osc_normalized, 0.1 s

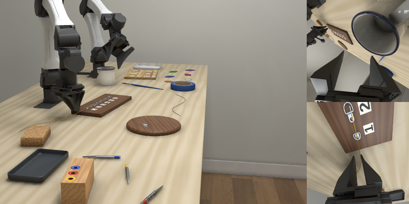R 223 -467 30, -1 -7 -100, 96 -26 1, 18. L 215 37 109, 33 -73 -60, 52 67 -52, 75. Camera 753 -1812 432, -18 95 -26, 98 19 1

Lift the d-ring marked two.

[0.013, 0.009, 0.037, -0.032, 0.032, 0.135, 0.41, 0.000, 0.000, 0.000, 0.000, 0.000, 0.000, -1.00]
